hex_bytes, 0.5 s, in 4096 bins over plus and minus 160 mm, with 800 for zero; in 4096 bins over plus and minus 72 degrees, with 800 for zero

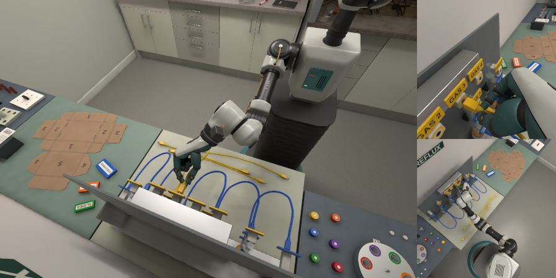R -87 517 216, -12 75 -65, -98 0 17, 0, tips 15 39 123, 16 56 125, 6 44 71, -10 40 63, -21 39 57. Base. Camera 1679, -3 82 57, 100 4 0

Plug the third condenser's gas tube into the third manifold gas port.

87A7DB890800804800FFF7E477485C7DE88685E8028047BB7FB8047C580380A7D07FC7FF7FE
